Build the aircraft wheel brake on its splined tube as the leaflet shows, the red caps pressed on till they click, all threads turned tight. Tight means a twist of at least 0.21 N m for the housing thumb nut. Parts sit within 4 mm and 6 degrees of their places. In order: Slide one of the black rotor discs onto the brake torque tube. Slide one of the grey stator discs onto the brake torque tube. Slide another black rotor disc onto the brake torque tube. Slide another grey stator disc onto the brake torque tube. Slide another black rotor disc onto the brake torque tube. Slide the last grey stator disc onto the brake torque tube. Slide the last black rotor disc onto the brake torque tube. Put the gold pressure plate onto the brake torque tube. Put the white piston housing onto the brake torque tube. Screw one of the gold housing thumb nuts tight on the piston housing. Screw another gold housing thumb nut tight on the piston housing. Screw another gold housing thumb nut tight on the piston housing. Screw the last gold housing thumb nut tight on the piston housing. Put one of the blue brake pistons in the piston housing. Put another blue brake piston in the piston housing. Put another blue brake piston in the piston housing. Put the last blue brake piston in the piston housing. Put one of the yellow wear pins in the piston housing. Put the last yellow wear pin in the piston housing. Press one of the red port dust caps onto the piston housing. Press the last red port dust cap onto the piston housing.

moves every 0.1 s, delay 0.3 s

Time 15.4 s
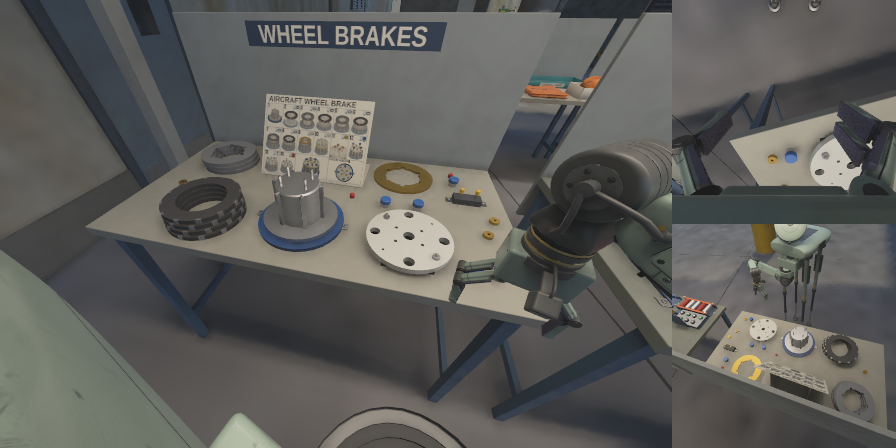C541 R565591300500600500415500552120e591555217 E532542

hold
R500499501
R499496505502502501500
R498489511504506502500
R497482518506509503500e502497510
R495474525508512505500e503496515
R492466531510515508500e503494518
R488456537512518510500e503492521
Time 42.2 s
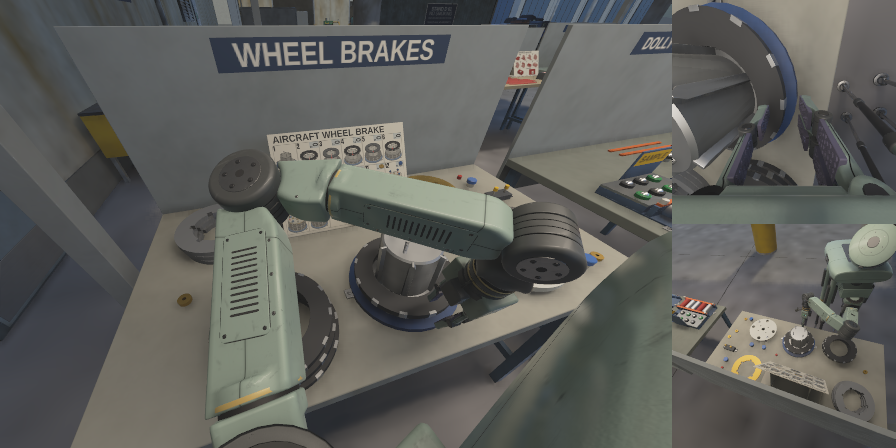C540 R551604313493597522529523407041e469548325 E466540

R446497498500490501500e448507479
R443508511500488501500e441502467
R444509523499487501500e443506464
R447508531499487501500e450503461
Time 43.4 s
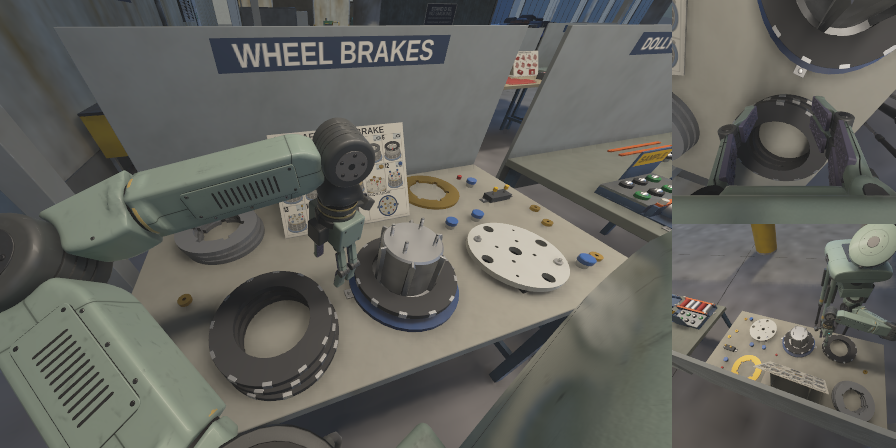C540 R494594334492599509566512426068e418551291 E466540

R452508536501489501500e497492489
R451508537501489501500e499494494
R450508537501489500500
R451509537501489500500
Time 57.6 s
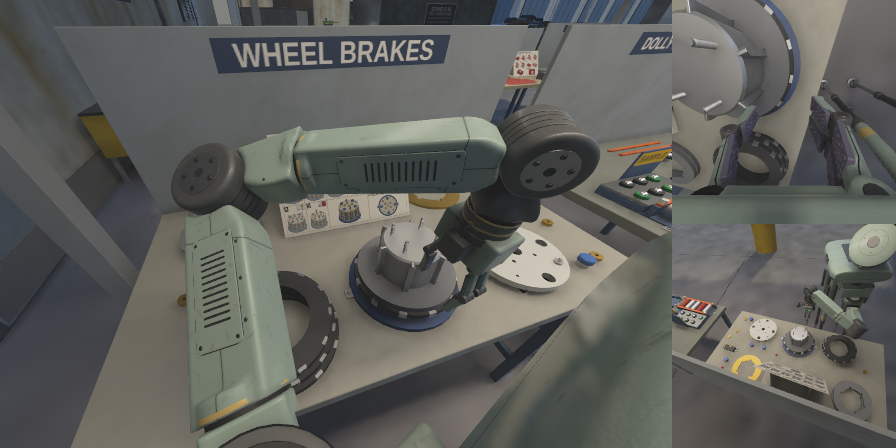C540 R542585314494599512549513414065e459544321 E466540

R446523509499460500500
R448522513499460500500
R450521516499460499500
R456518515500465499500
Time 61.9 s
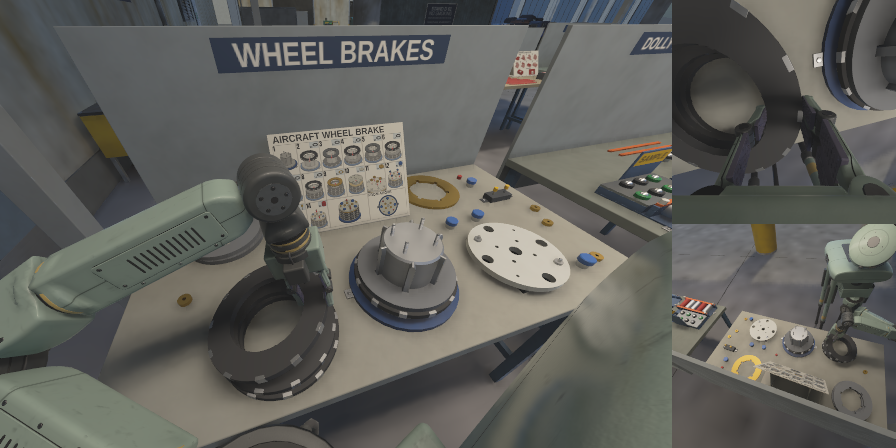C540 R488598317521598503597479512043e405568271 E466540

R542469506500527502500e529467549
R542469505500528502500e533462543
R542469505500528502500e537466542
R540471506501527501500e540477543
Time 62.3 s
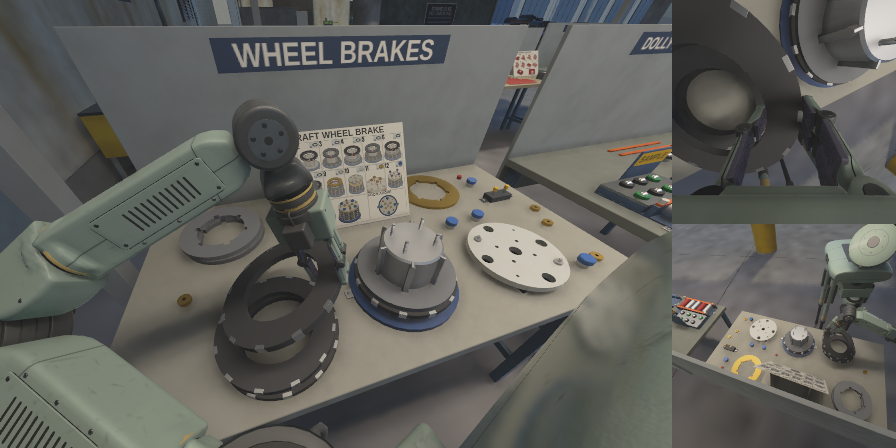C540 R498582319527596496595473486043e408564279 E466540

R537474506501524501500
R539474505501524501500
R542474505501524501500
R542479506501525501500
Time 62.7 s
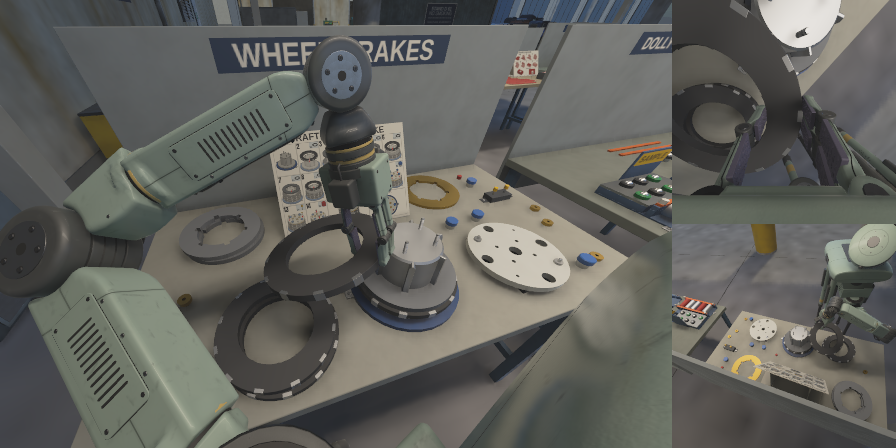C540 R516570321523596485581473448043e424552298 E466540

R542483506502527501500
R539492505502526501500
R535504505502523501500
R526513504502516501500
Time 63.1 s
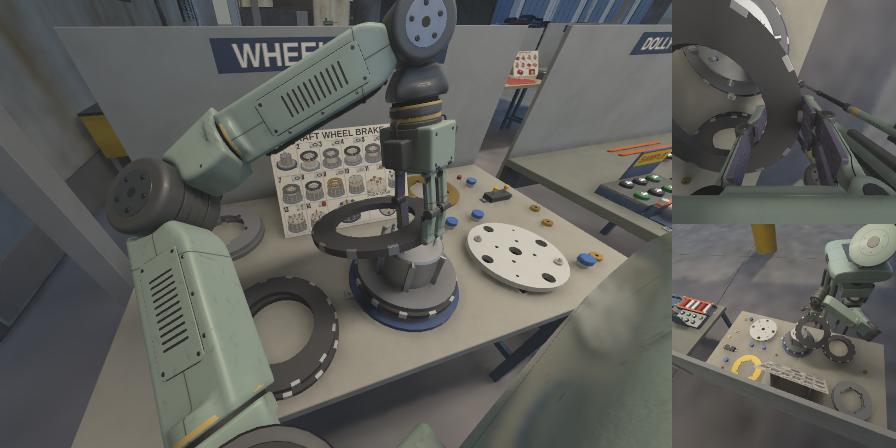C540 R534560324515596477555472421043e445545314 E466540

R513518502502507501500
R503514501
R499506501502499500500
hold
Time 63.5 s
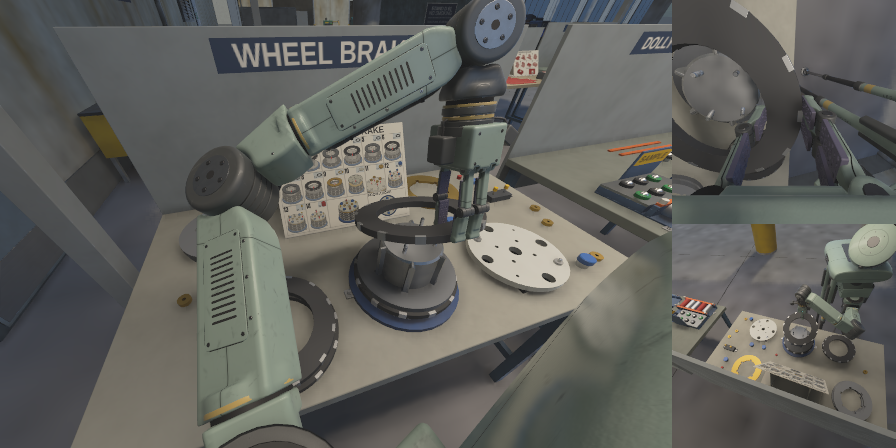C540 R547563325508596474528473408043e464546323 E466540

hold
hold
R500497500503500501500
hold
R500498500
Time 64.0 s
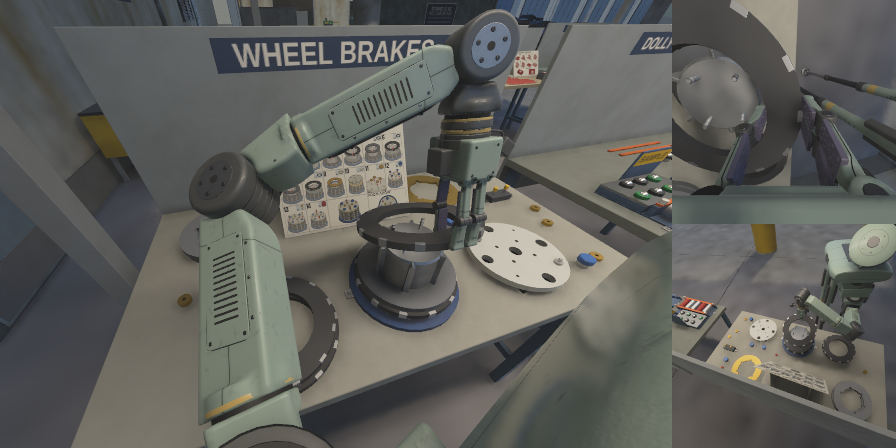C540 R548566325508596474528473408043e464548324 E466540

hold
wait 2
R500504500504500501500
R500511500506499502500
R500516498507499502500
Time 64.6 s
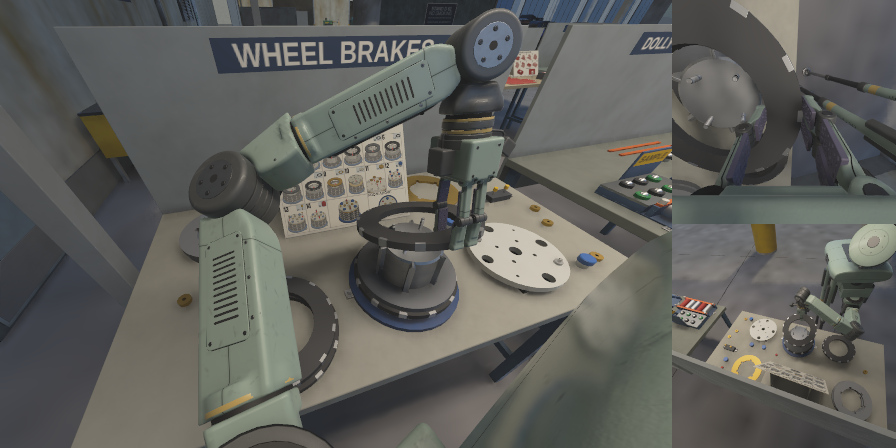C540 R548566325508596475528473408043e464548324 E466540

R501516497508500503500
R501516496510500503500
R502515495511500503500
R501513495510500503500
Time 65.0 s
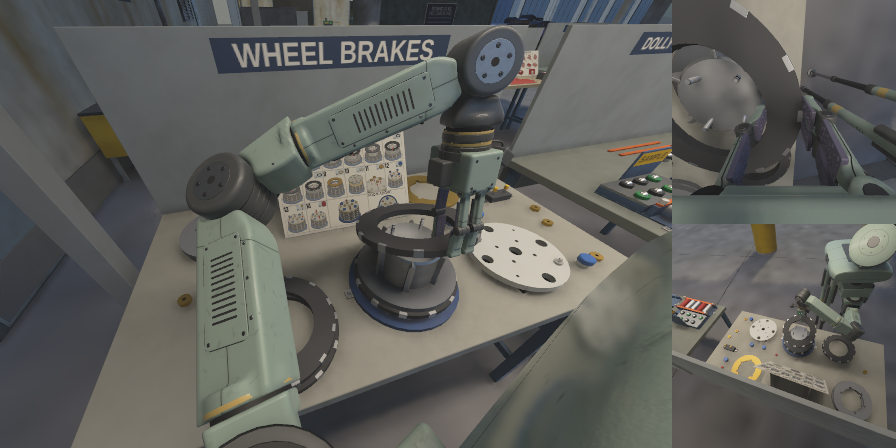C540 R548571325507598480529479407043e463549324 E466540

R501510496509500503500
R501505498e501501501
R500500499e500502501
hold
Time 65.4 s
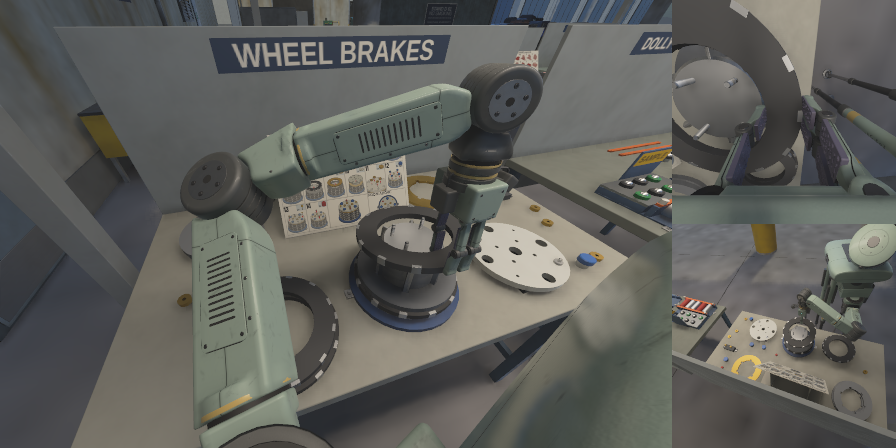C540 R549579323503600492530492405043e462548323 E466540

hold
hold
hold
hold
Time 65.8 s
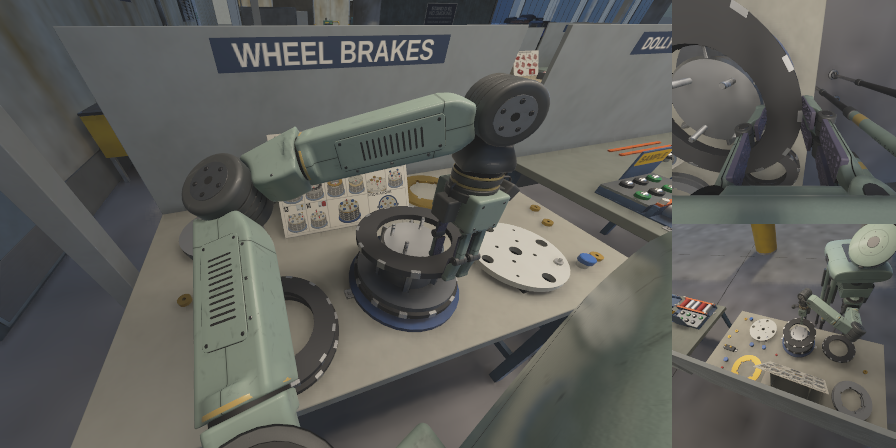C540 R549581323502600495530495405043e462549323 E466540

R501497500503500501500
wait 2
R500498500502500501500
hold
R500499499503500501500
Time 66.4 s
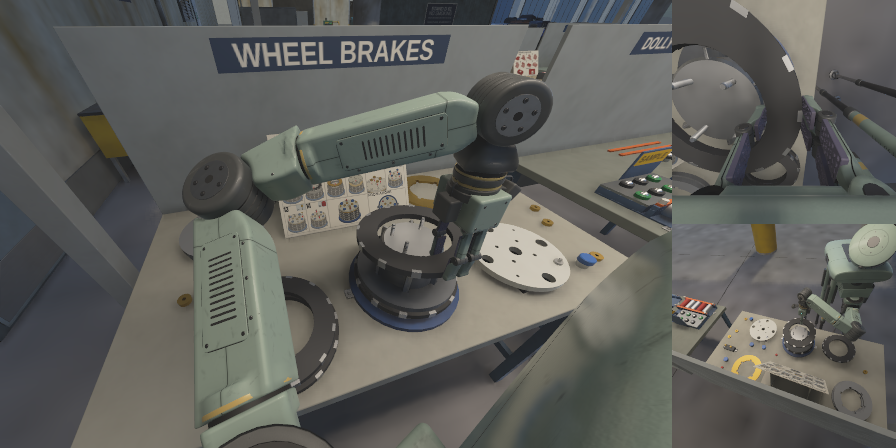C540 R549581323502600496530495405043e462548323 E466540

R500500499504500501500
R500502499505500502500
R500502499505500502500
R500502499505500501500
R500502499505500501500
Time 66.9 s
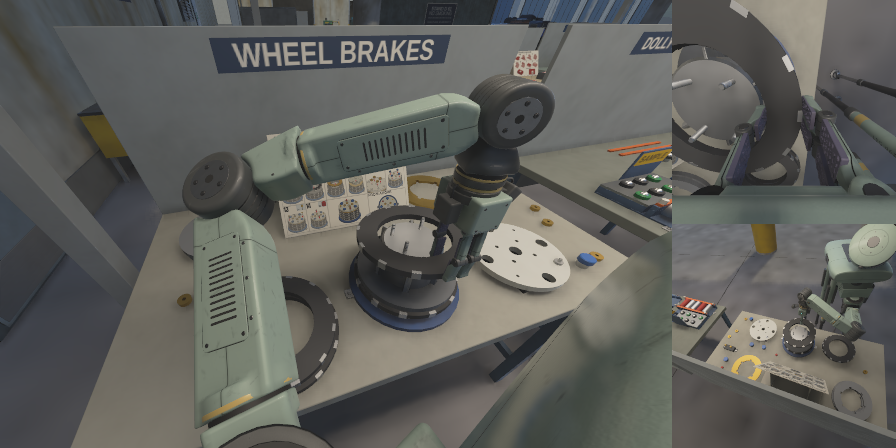C540 R549581322501600497530497405043e462548323 E466540

R500503498505500502500
R501503498505500502500
R501502499505500502500
R500502499505500502500
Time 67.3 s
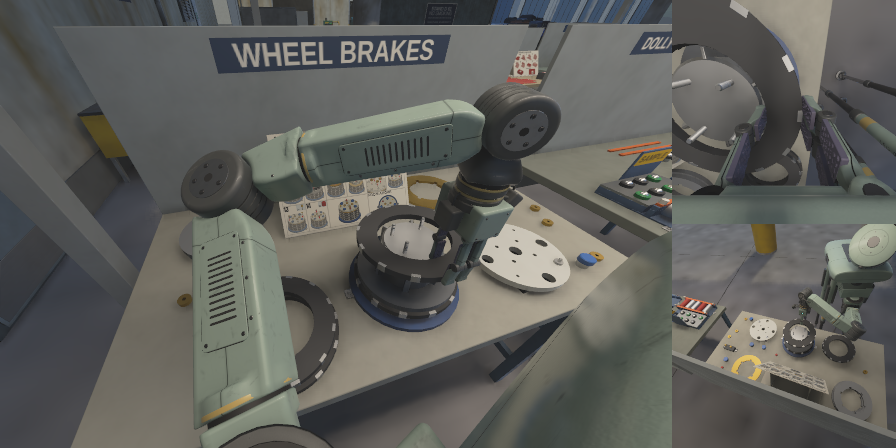C540 R549583322500600501530501405043e462547323 E466540

R500502499505500501500
R500502499505500501500
R500501500505500502500
R500500500
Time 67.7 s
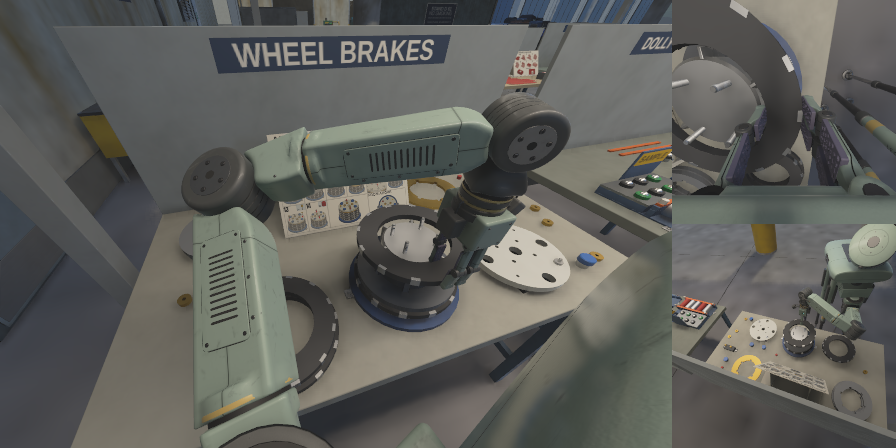C540 R549585321498600506530506405043e463546323 E466540

hold
hold
hold
R499497503
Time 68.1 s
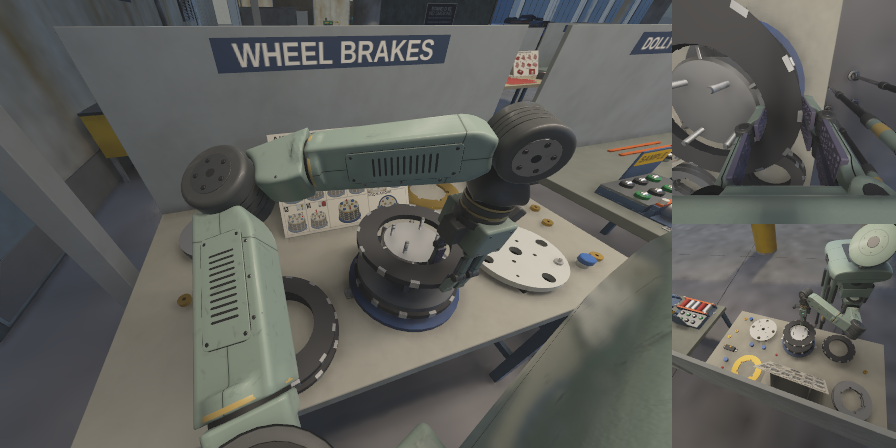C540 R549587321497600509530510405043e463545323 E466540

R497497507
R497498507
R497500508501500500510
R497501508502500500505
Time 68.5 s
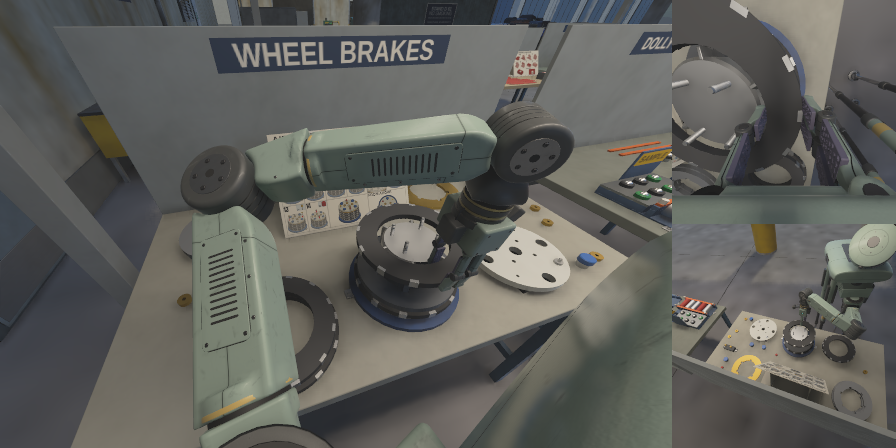C540 R549587322497600509530509405043e463546323 E466540

hold
hold
hold
hold
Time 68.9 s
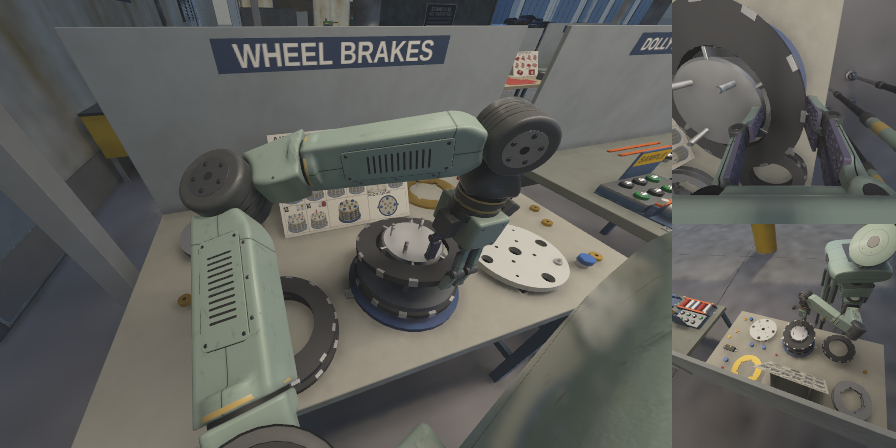C540 R549586324498600507530507405054e462547323 E466540

R498502505502500501500
R499501504508500503500
R499500502514500505500
R499500502517499506500
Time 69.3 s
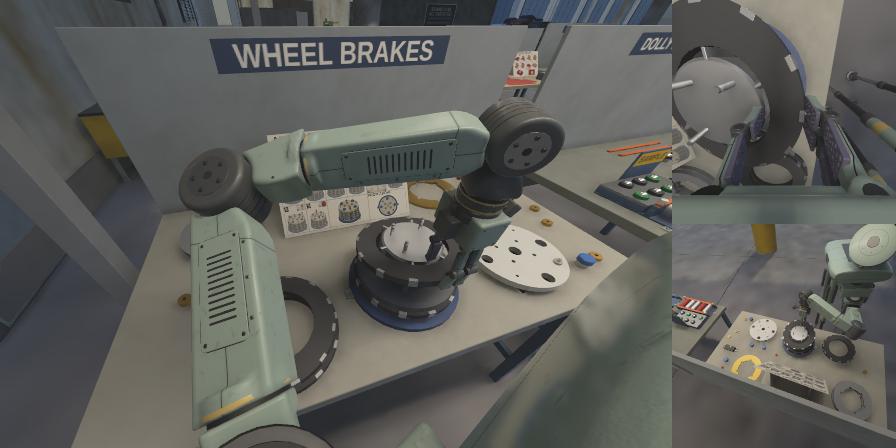C540 R549586323498600508529508405050e462546323 E466540

R500500501517499506481
R500502499517500505500
R501504497516500505500e516491499
R500511500510500504500e514508508
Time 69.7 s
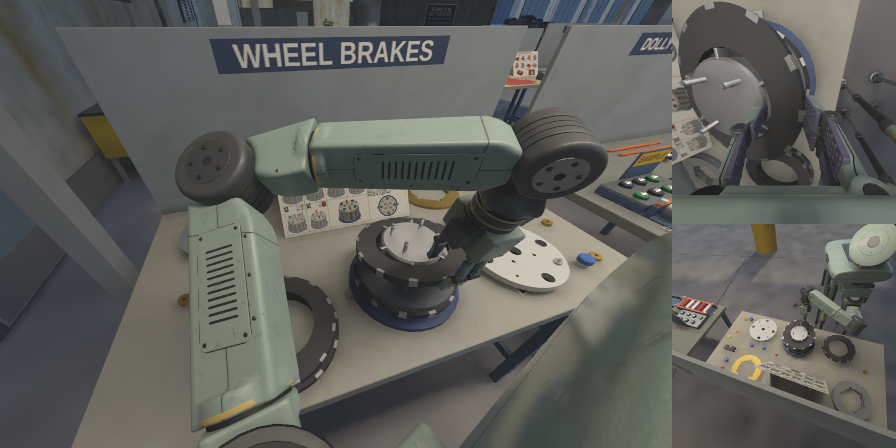C540 R549585322492596525529527408050e465540321 E466540

R499518504e506513509
R498524506e501511507
R497526507e499511506
R498526507
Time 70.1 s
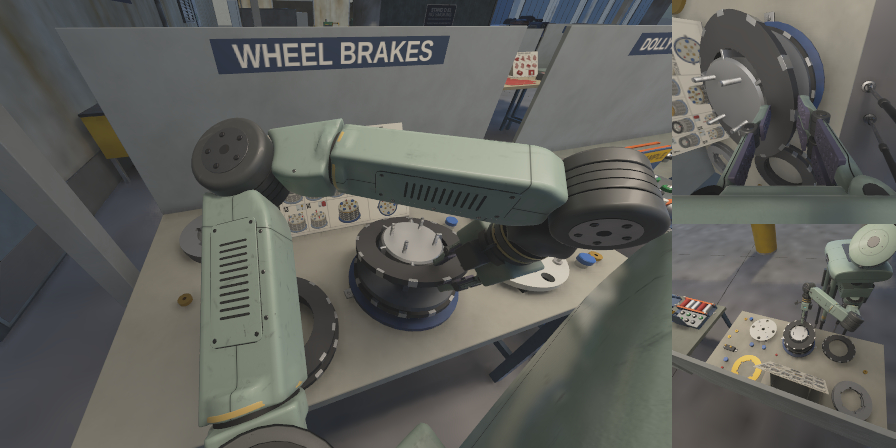C540 R550587319487591541526543413033e471536321 E466540

R498525506
R497521506
R497517506
R497513506
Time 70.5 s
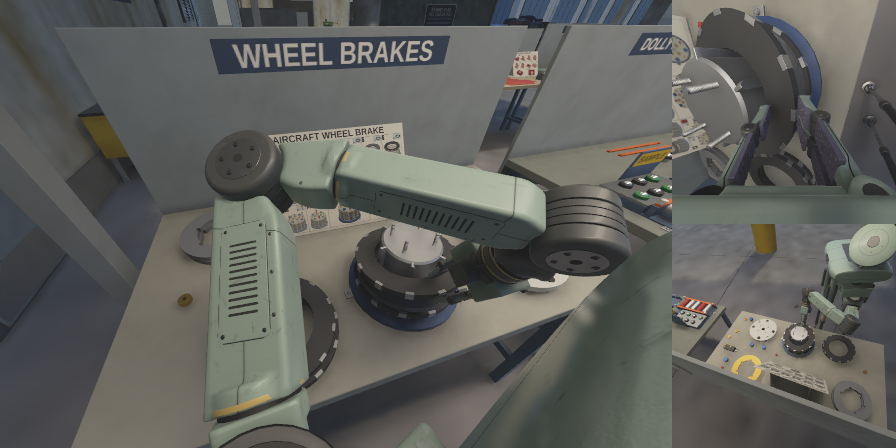C540 R550596319487591540527542413033e472541323 E466540

R497511506
R498511506
R498511506
R498508506
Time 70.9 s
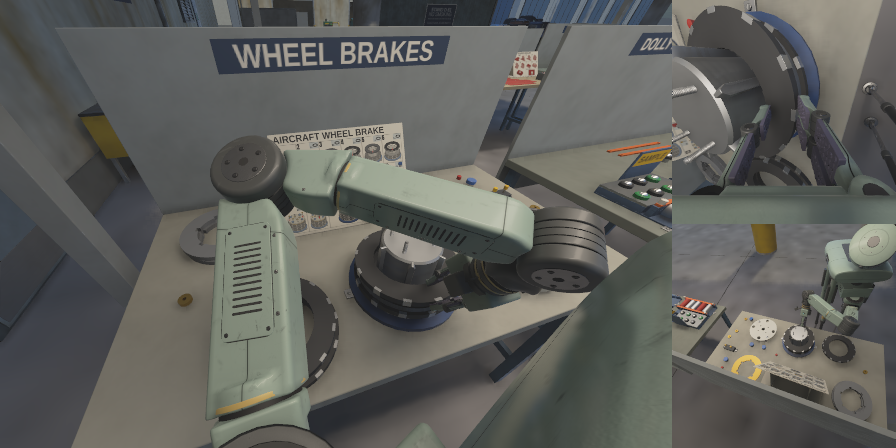C540 R550602319487591540527542413033e473543325 E466540

hold
hold
hold
R500500497
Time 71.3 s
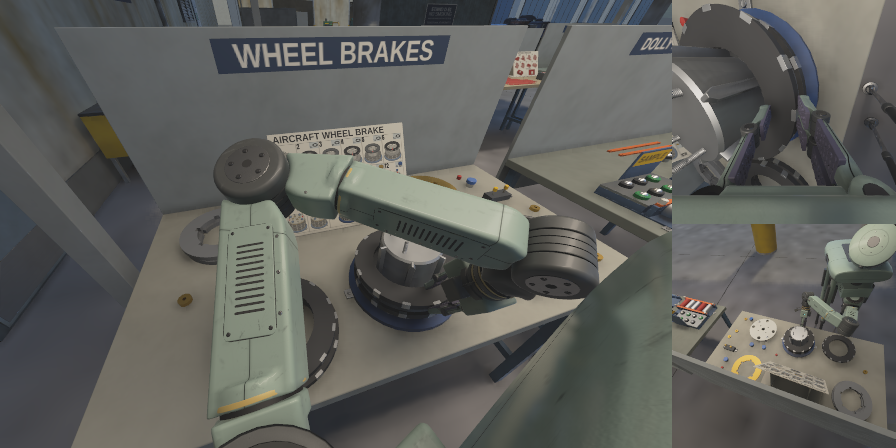C540 R550604319487591540527542413033e473544325 E466540

R503498489500500500500
R505491484490500497500
R504482485481500494537
R498467492480499493500
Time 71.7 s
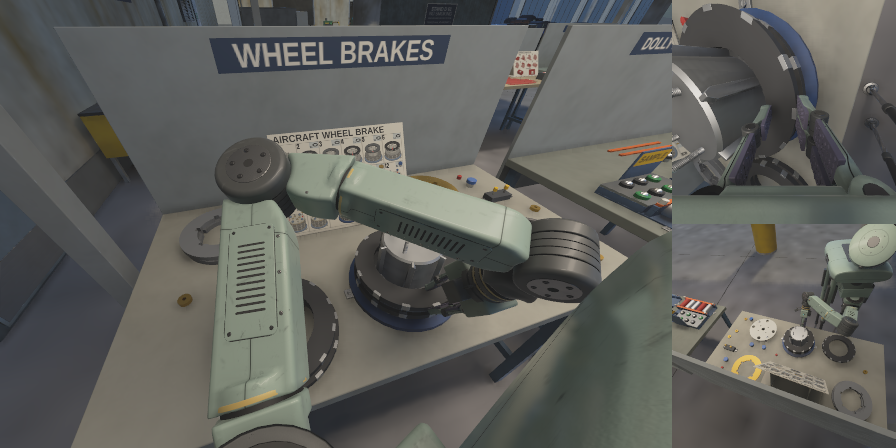C540 R550604318487590541527543414031e474544325 E466540

R490456498484498495500e478506497
R474459504491495497500e471502492
R459472512497491499500e459498484
R449488522499490500500e448493474
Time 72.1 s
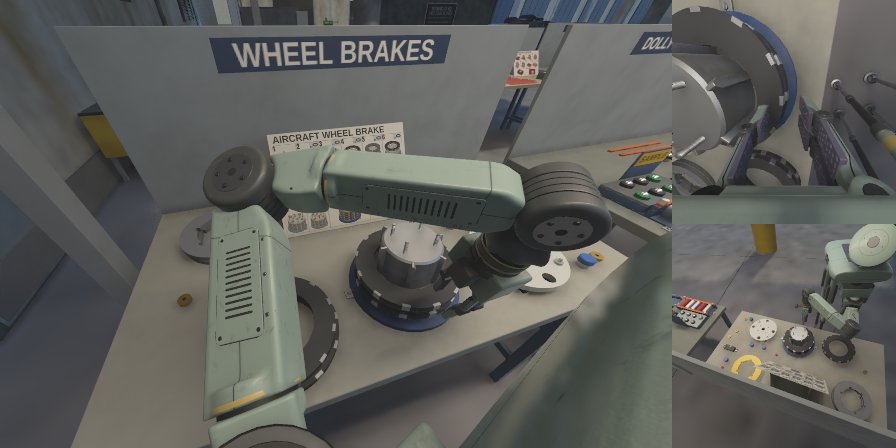C540 R551593313495598518530519407042e469547325 E466540

R446500529500490501500e446500472
R445508532500488501500e448500467
R447512532500487501500e454502467
R446512533500487500500e460510471
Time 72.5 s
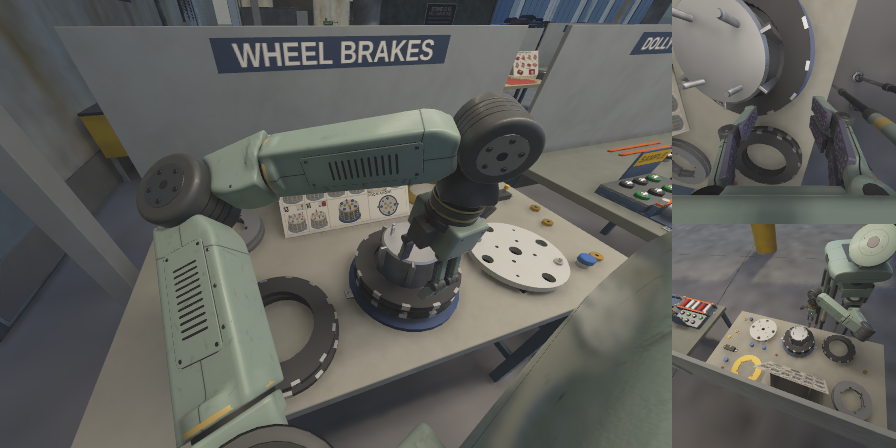C540 R532583320495599512542513410068e452546318 E466540

R447513532500488500500e466506470
R447513532500488500500e471499467
R447512532500488500500
R445513533500488501500
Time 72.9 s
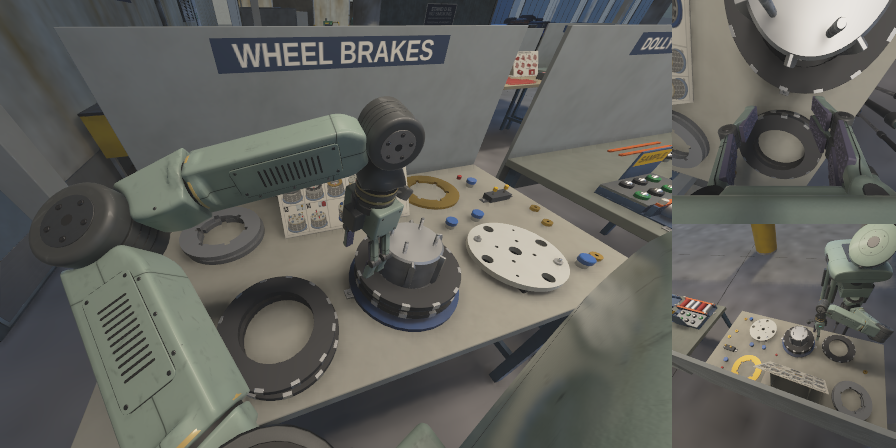C540 R509588334493599510558512419068e431549305 E466540

R446513533500488501500
R447512532501488500500
R447512532501488500500
R446513533500488500500
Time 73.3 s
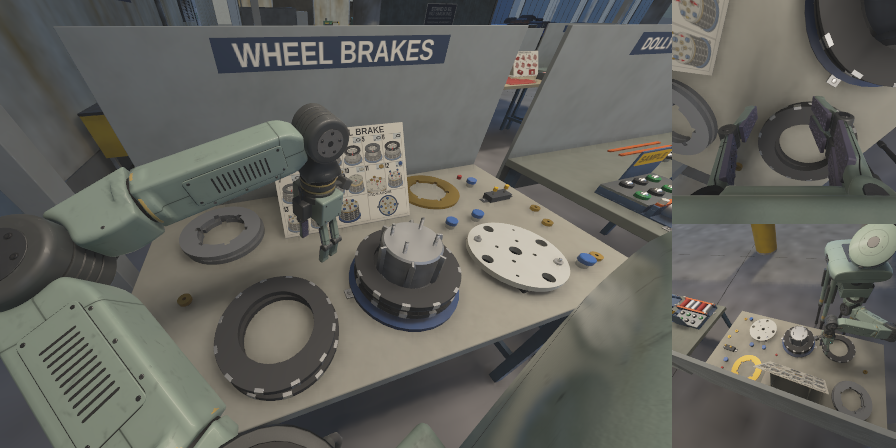C540 R486594348491599508571512431068e420551293 E466540

R447513533500488501500
R448513532501487501500
R448513532501487500500
R452515530500489500500
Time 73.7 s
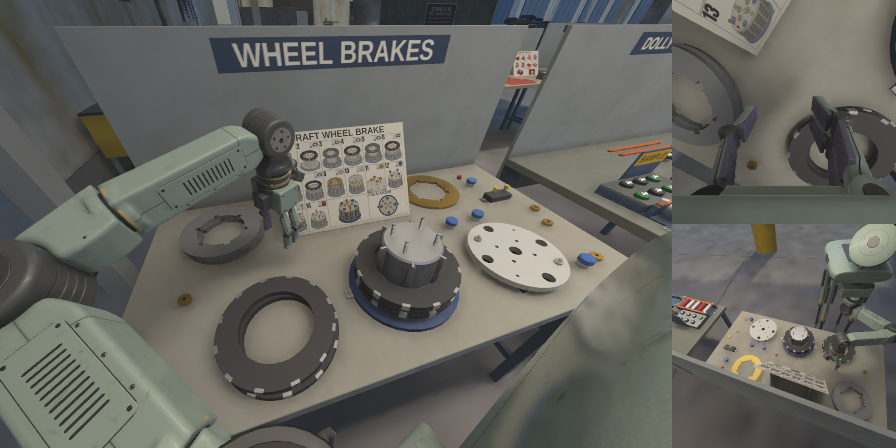C540 R462599362491599506583511445068e415556288 E466540

R458517527500492501500
R469516521501495501500
R481512513501496501500
R491507507
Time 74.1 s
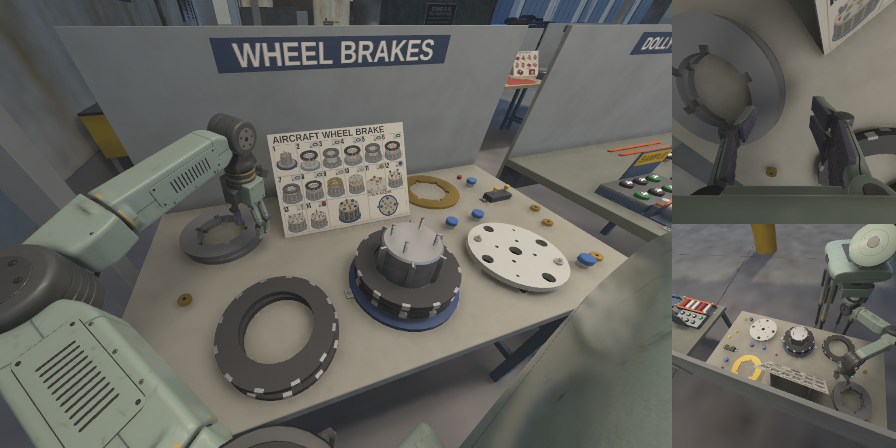C540 R440605375490599504591510461068e414559289 E466540

hold
hold
hold
hold
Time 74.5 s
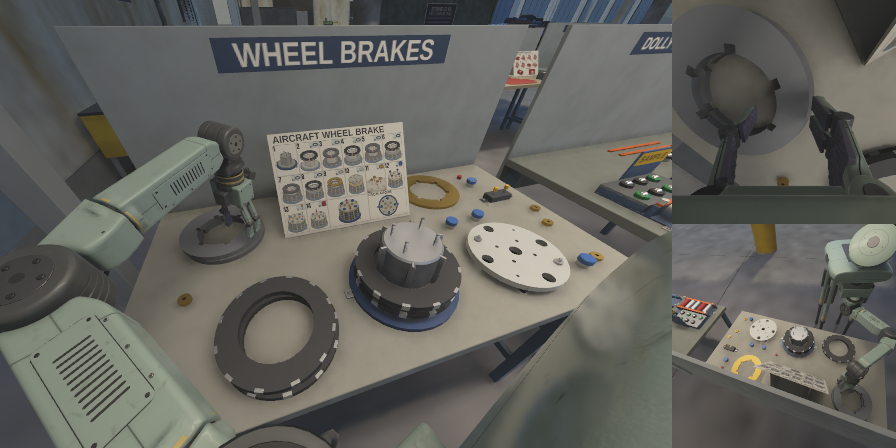C540 R432610380490599503593511465068e415562291 E466540

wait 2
R502503497500504500500
R503507493500508500494e494508493
R502512493500509500500
R502514495500507500500
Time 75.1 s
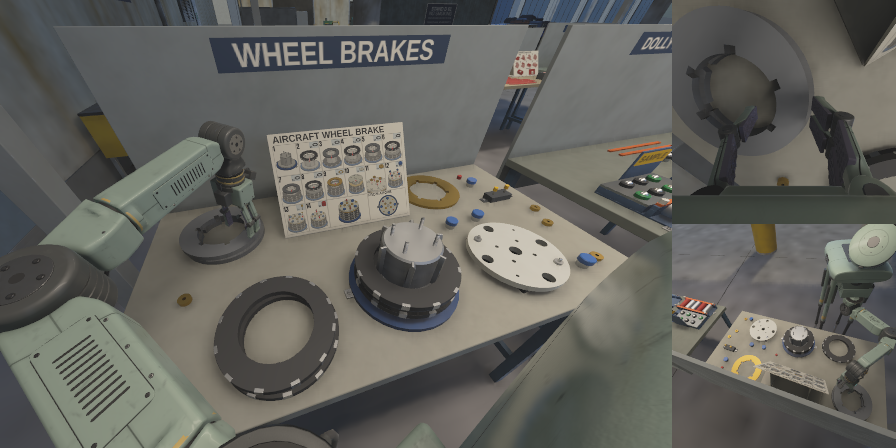C540 R432609380489599504593511465068e415562291 E466540

R501514497
R501512499
R500507500
hold
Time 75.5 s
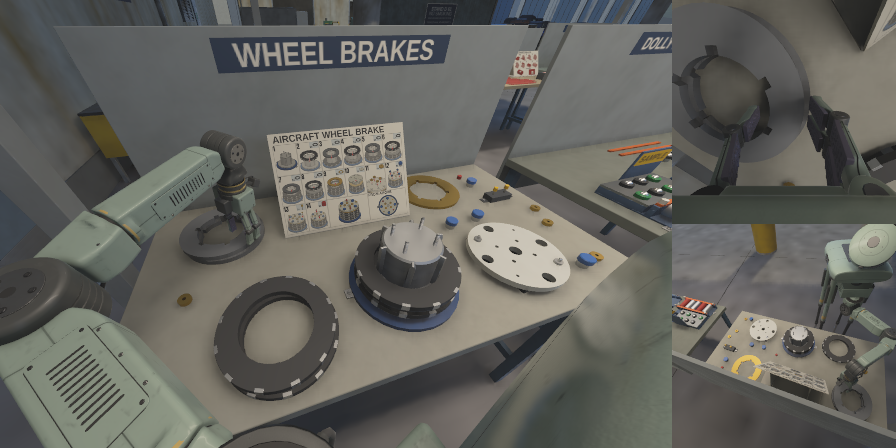C540 R434614377489599505588512455062e413565289 E466540

hold
hold
R500500500500500499473
hold
R500500500500500500500
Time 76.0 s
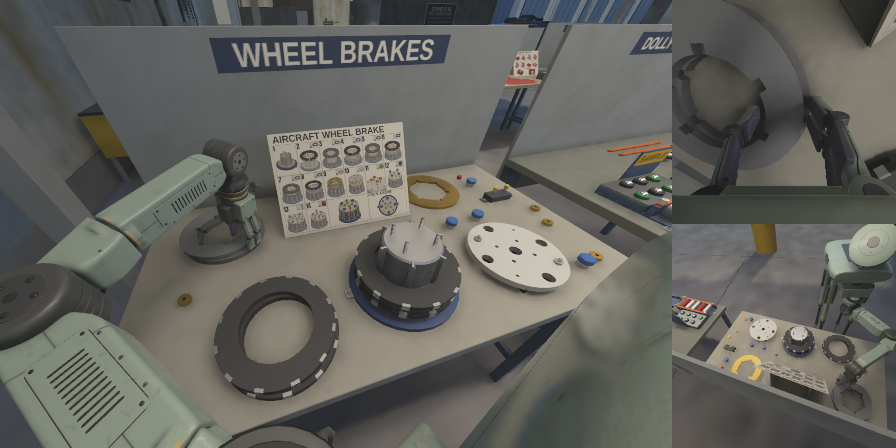C540 R434617377490599505588512454062e412567288 E466540

hold
hold
hold
hold
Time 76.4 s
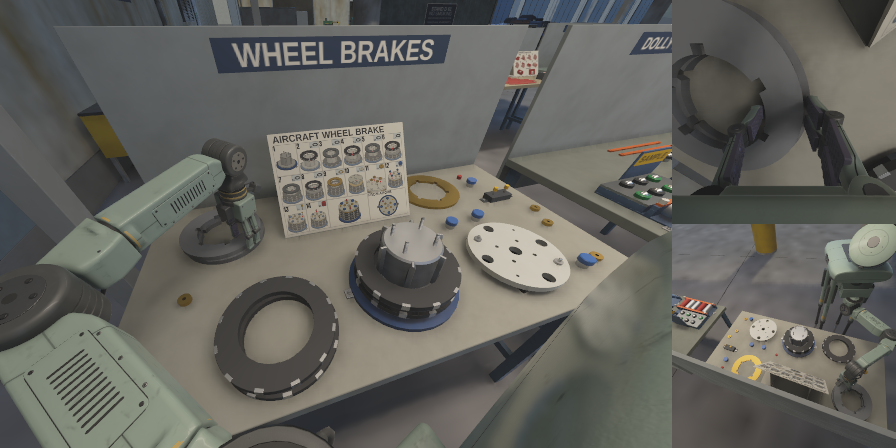C540 R434617377490599505588511454050e412567288 E466540

hold
hold
R500499500
R500494500499500498500
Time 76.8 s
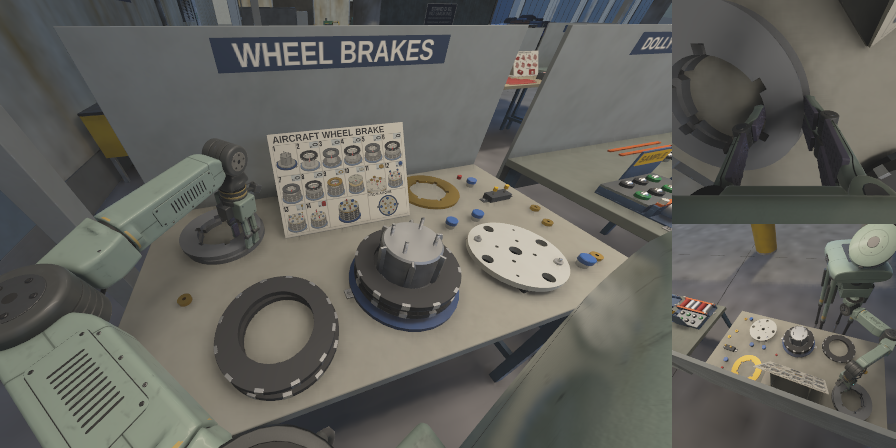C540 R434617377490599505588511454047e412567288 E466540

R498487501497500493500
R495476503494500488500
R491467504491500484500e513485517
R492459503491500484500e517472517
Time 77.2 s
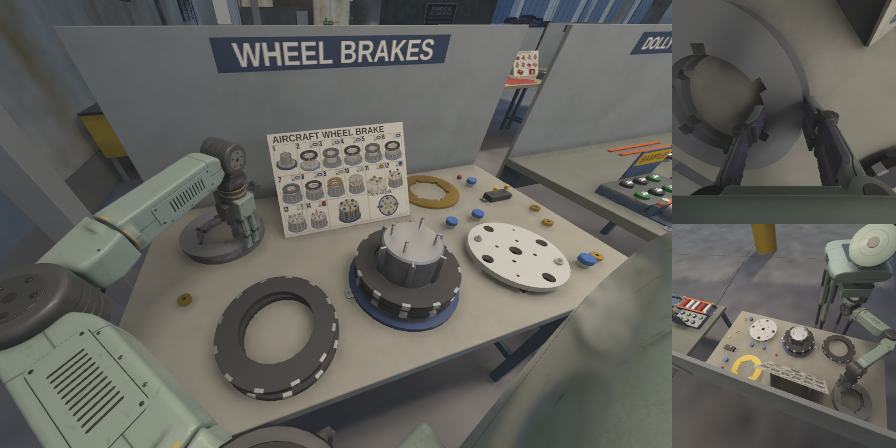C540 R433616377493600504588508454046e412567288 E466540

R495455500494501488500e517469512
R503452489497503494500e509472499
R514459474500505499500
R522466465501507502500
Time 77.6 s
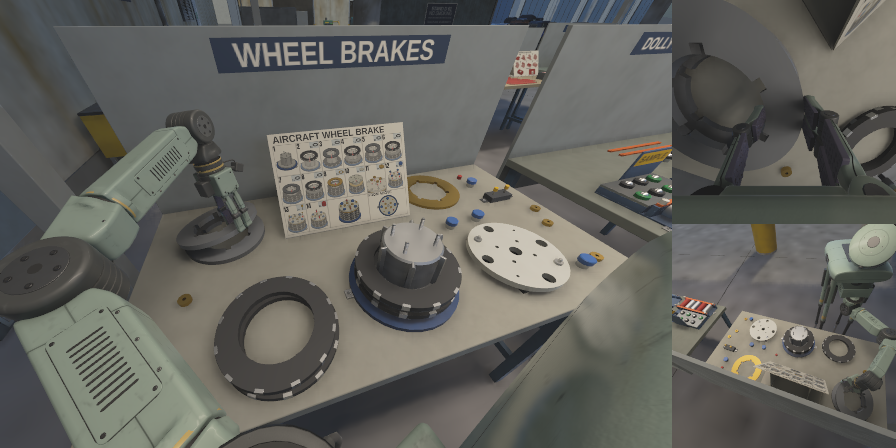C540 R431602378518598490587480454046e417562294 E466540

R525470463501508502500
R530470467500508501500
R534470472500508501500
R539470478501508501500
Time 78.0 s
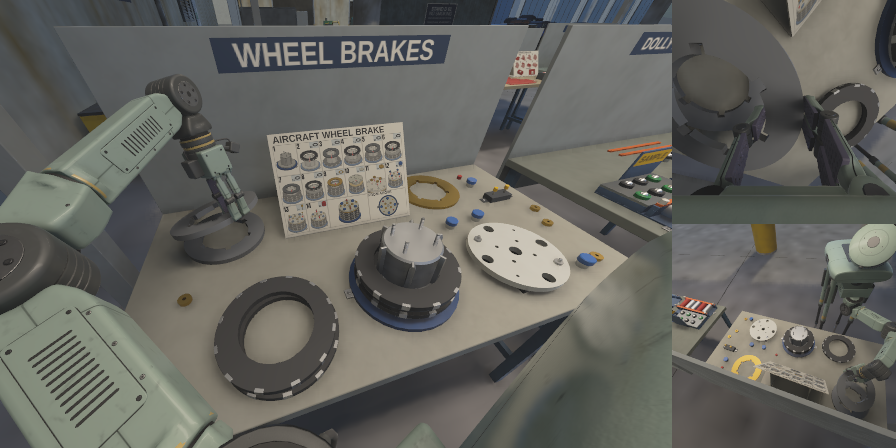C540 R437586367520597487582476447046e417552289 E466540

R543471482501508501500
R547476485501508502500
R550483486501508502500
R552488485501508501500
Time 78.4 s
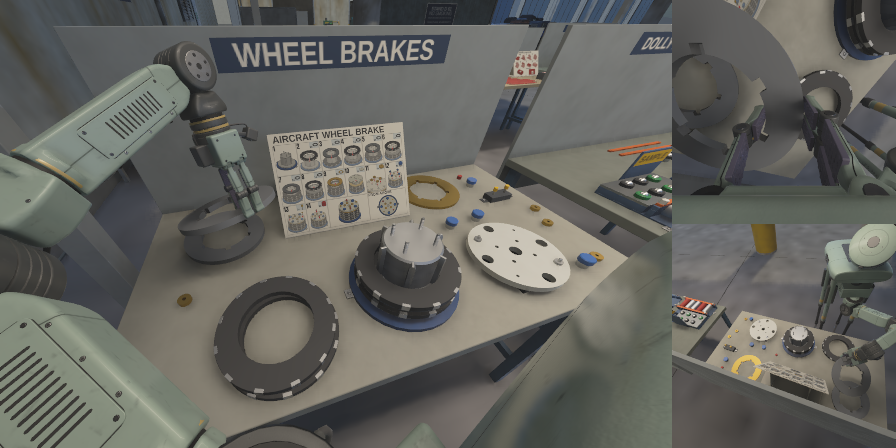C540 R453573355519597485575475438046e416545283 E466540

R551491485501509500500e510497514
R551492485501510500500
R551493485501510501500
R552492484502509501500
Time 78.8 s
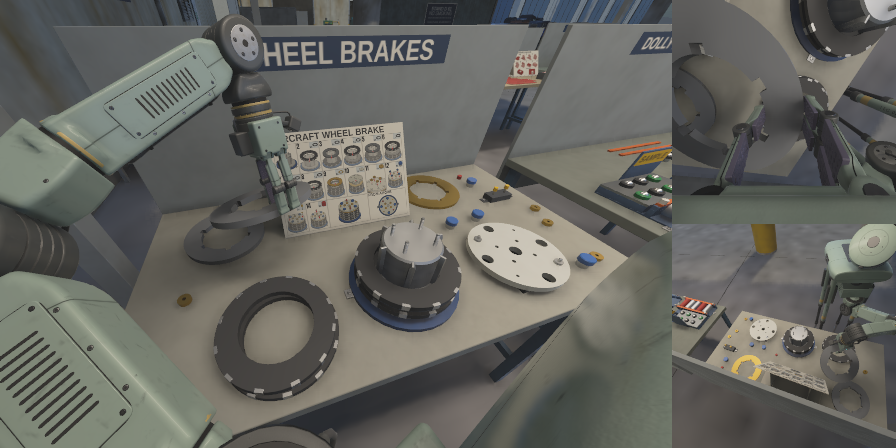C540 R474567349516597482567476430046e421540286 E466540

R551492485502509501500
R551492485502509500500
R553492485502509500500
R552492485501509501500e529500527
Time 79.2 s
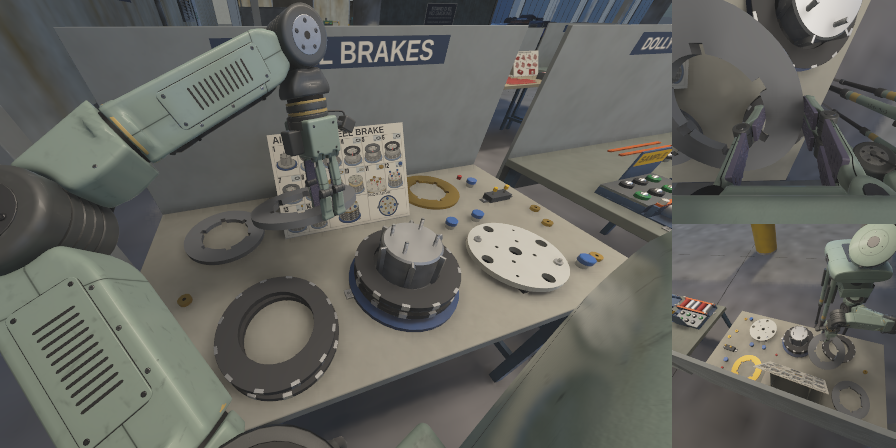C540 R497565342514597480556476421046e427538294 E466540

R550492486501509501500e532502528
R551493486501509500500
R551492485502510500500
R549496485502510500500e538498520
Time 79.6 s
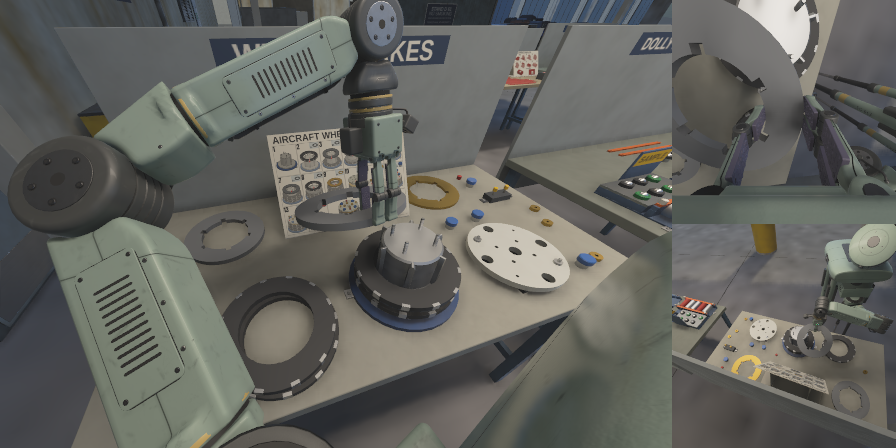C540 R519562335510597478544476414046e439535303 E466540

R544505487502507500500
R532513491501504500500
R516517495
R504514499502500500500
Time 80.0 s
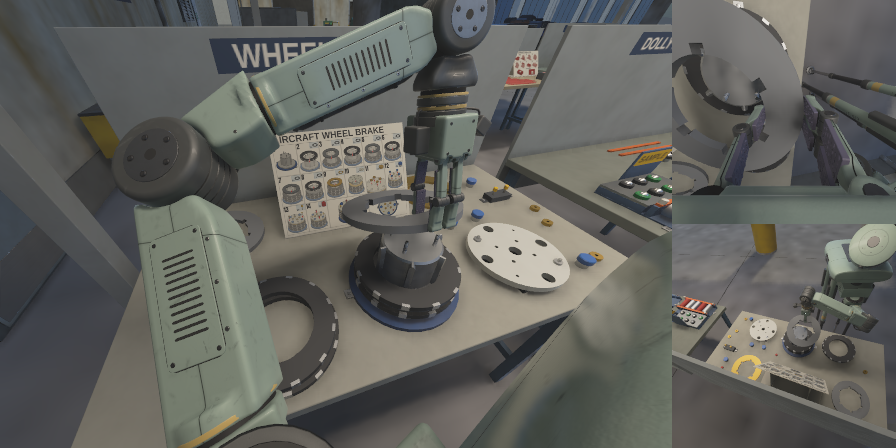C540 R541560329507597477531476408046e455534313 E466540

R499506501
hold
hold
hold
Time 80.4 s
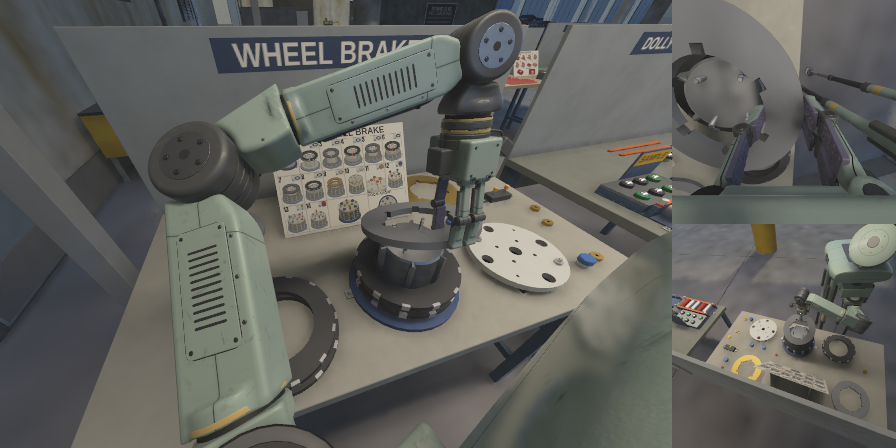C540 R548567327507597476528475407046e461536317 E466540

R500498500503500501500
hold
hold
hold
R500506499504500501500e499508504
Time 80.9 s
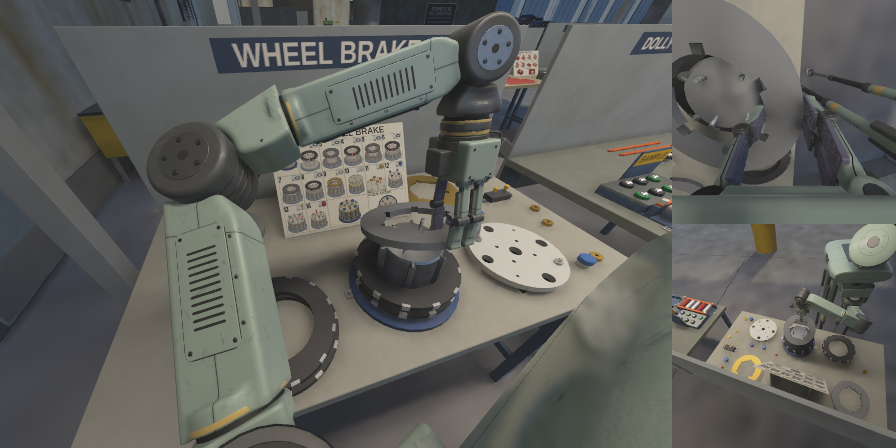C540 R547567327507597477529476407046e461536317 E466540

R500513497507500502500e499514507
R501517496509500503500
R501518496509499503500
R501518496511499503500
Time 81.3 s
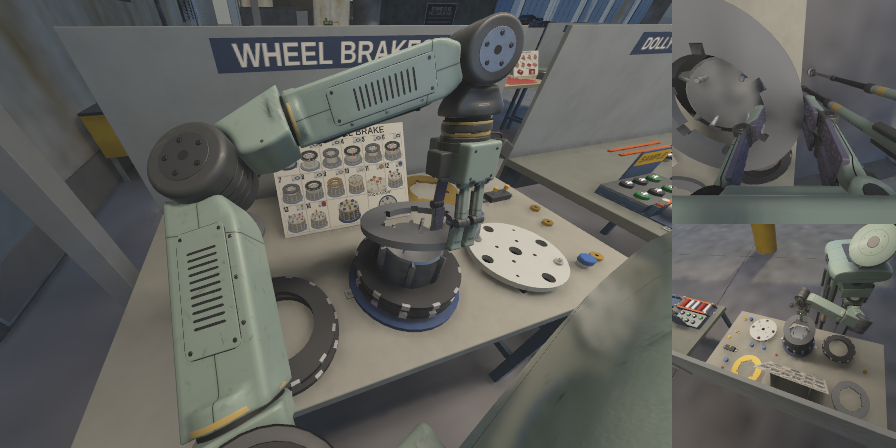C540 R547568327507598479529478407046e460537318 E466540

R501517496513500504500e500501501
R501514496512501504500e504505505
R502511496510500503500e504504504
R500505498506500502500e502500501
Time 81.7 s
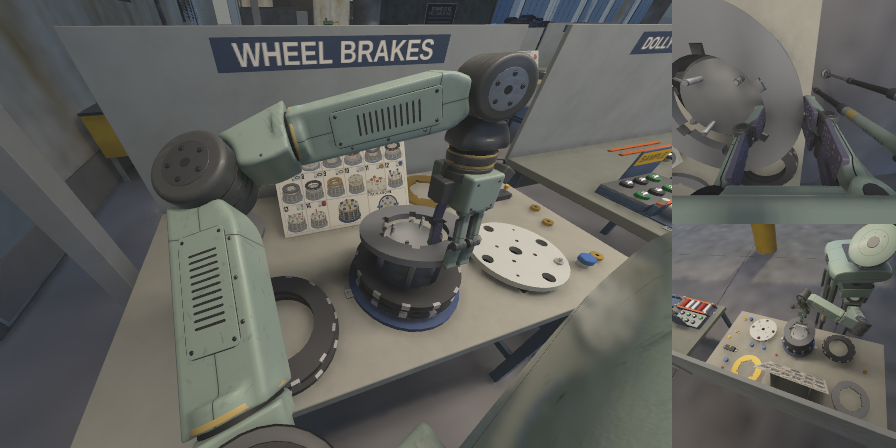C540 R548577325503600492530491405046e459539318 E466540

Re500499500
hold
hold
hold
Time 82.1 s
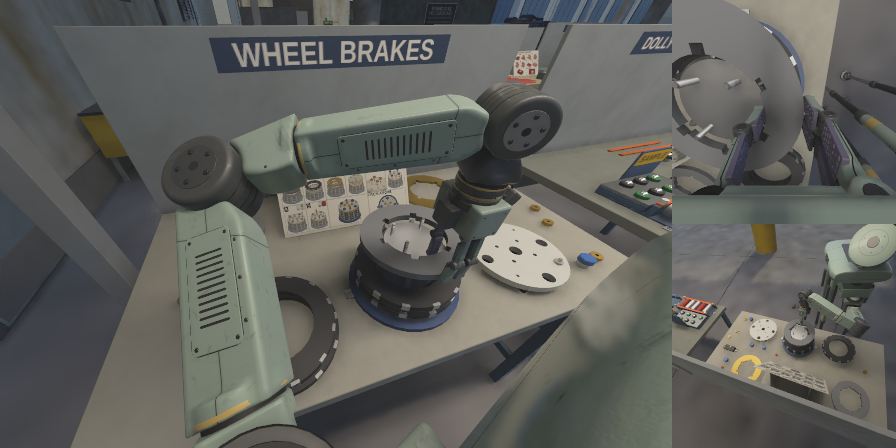C540 R548583324499600504530504405046e461541320 E466540

R501500500503500501500
R501502500505500502500
R500503499505500502500
R500502498504500501500
